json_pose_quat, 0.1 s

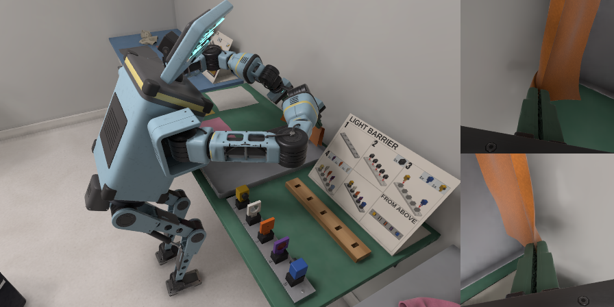R 674 -222 158, 60 -1 -80, 80 1 60, 2. L 674 -6 158, 62 1 -79, -79 0 -62, 2. Base. Camera -131 -988 830, 35 70 -62, 89 -45 0
{"right": {"position": [0.674, -0.222, 0.158], "rotation": [0.230, 0.670, 0.671, 0.220], "gripper": 0.002}, "left": {"position": [0.674, -0.006, 0.158], "rotation": [0.235, -0.670, 0.666, -0.228], "gripper": 0.002}, "base": [0.000, 0.000, 0.000]}

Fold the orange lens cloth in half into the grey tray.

{"right": {"position": [0.684, -0.243, 0.151], "rotation": [0.250, 0.663, 0.663, 0.240], "gripper": 0.001}, "left": {"position": [0.685, -0.026, 0.152], "rotation": [0.256, -0.663, 0.659, -0.248], "gripper": 0.001}}
